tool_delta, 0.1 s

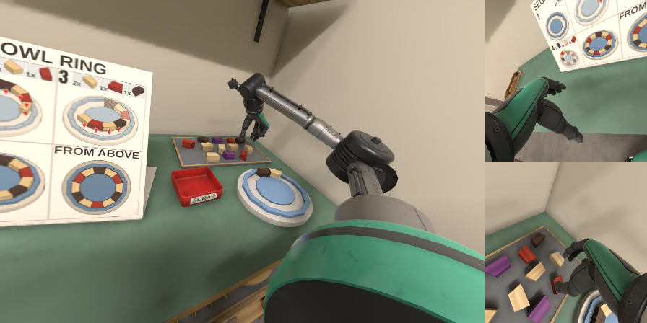R 80 227 619, -11 99 7, 70 3 71, 55, tips 15 12 124, 24 82 126, 6 82 125, -10 40 66, -22 39 59. L -321 190 -25, 0 100 0, 78 1 -63, 96, tips 15 12 123, 21 -106 124, 4 -106 125, -13 -107 122, -28 -104 102. Base. Head -52 18. Camera 315, 12 48 87, 97 -25 0

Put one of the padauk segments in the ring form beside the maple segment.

R554506511495505523501t500501500i500500500m500500500r500500500l500500499 L500500500500500500500 B500500500
